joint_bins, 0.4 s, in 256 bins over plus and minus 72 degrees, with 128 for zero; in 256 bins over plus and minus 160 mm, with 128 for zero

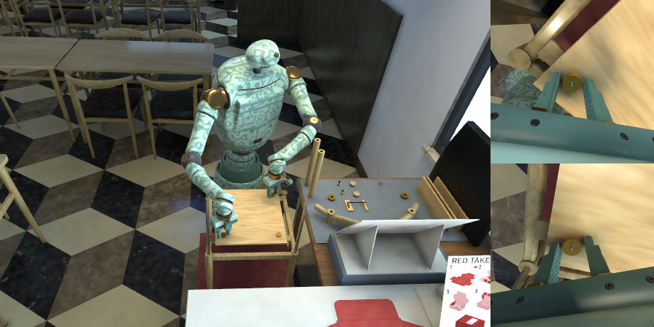R joints 44 43 -25 71 85 -113 44, 531 -446 742, 0 -1 -100, 4 100 -1, 34. L joints 80 -9 -100 68 100 -91 -68, 444 -105 743, 1 0 -100, 6 -100 0, 34. Torso joints 260. Base. Camera 1354 -957 1976, -62 45 -65, 56 83 5

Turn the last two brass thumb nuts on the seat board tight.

128 128 128 128 128 129 115 79 128 128 127 128 128 128 141 80 128 128 128 128
